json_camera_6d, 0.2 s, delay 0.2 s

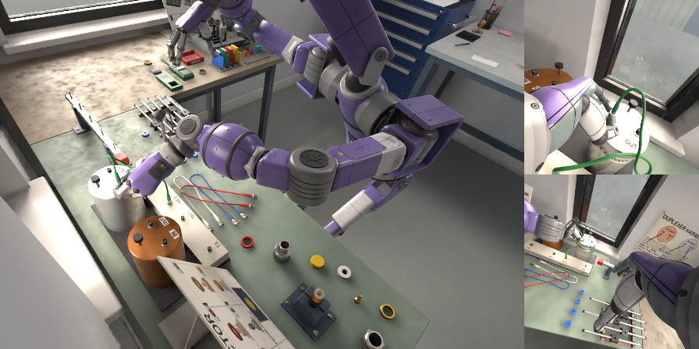R -188 -333 841, -3 76 65, -81 36 -46, 96, tips 15 -12 123, 21 106 124, 4 106 125, -13 107 122. L -341 26 706, -83 29 47, 14 -72 68, 2, tips 17 -34 106, 19 -58 108, 6 -44 67, -10 -41 59. Base. Camera 720, 11 -68 -73
{"right": {"position": [-0.188, -0.333, 0.841], "rotation": [0.581, 0.541, -0.608, -0.813, 0.359, -0.459], "gripper": 0.096, "thumb": [0.015, -0.012, 0.123], "index": [0.021, 0.106, 0.124], "middle": [0.004, 0.106, 0.125], "ring": [-0.013, 0.107, 0.122]}, "left": {"position": [-0.341, 0.026, 0.706], "rotation": [-0.536, -0.635, -0.556, 0.138, -0.716, 0.684], "gripper": 0.002, "thumb": [0.017, -0.034, 0.106], "index": [0.019, -0.058, 0.108], "middle": [0.006, -0.044, 0.067], "ring": [-0.010, -0.041, 0.059]}, "base": [0.000, 0.000, 0.000]}

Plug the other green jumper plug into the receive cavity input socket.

{"right": {"position": [-0.190, -0.332, 0.841], "rotation": [0.581, 0.540, -0.609, -0.813, 0.360, -0.458], "gripper": 0.096, "thumb": [0.015, -0.012, 0.123], "index": [0.021, 0.106, 0.124], "middle": [0.004, 0.106, 0.125], "ring": [-0.013, 0.107, 0.122]}, "left": {"position": [-0.344, 0.027, 0.711], "rotation": [-0.610, -0.729, -0.312, 0.423, -0.632, 0.649], "gripper": 0.000, "thumb": [0.020, -0.052, 0.097], "index": [0.022, -0.041, 0.098], "middle": [0.006, -0.044, 0.064], "ring": [-0.010, -0.043, 0.057]}, "base": [0.000, 0.000, 0.000]}
